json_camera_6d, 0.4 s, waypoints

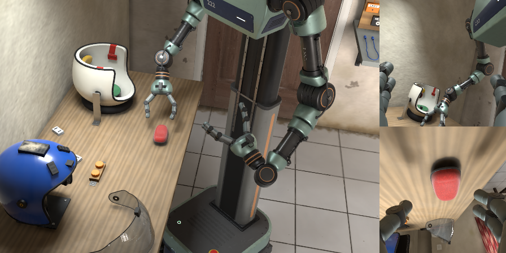R -123 -47 2050, -6 100 -5, 99 6 -9, 83, tips 0 -51 145, 12 50 147, -12 50 147. L 115 -32 1632, -54 -81 21, 82 -46 33, 126, tips 0 75 145, 12 -74 147, -12 -74 147. Base. Camera 1321, 7 -78 -62
{"right": {"position": [-0.123, -0.047, 2.050], "rotation": [0.082, 0.060, 0.995, 0.995, 0.056, -0.085], "gripper": 0.083, "thumb": [0.000, -0.051, 0.145], "index": [0.012, 0.050, 0.147], "middle": [-0.012, 0.050, 0.147]}, "left": {"position": [0.115, -0.032, 1.632], "rotation": [0.176, -0.352, -0.919, 0.821, -0.463, 0.334], "gripper": 0.126, "thumb": [0.000, 0.075, 0.145], "index": [0.012, -0.074, 0.147], "middle": [-0.012, -0.074, 0.147]}, "base": [0.000, 0.000, 0.000]}

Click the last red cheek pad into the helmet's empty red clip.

{"right": {"position": [-0.115, -0.034, 2.049], "rotation": [-0.026, -0.010, 1.000, 0.997, 0.068, 0.026], "gripper": 0.084, "thumb": [0.000, -0.050, 0.145], "index": [0.012, 0.050, 0.147], "middle": [-0.012, 0.050, 0.147]}, "left": {"position": [0.116, -0.032, 1.632], "rotation": [0.175, -0.351, -0.920, 0.821, -0.464, 0.334], "gripper": 0.126, "thumb": [0.000, 0.075, 0.145], "index": [0.012, -0.074, 0.147], "middle": [-0.012, -0.074, 0.147]}, "base": [0.000, 0.000, 0.000]}
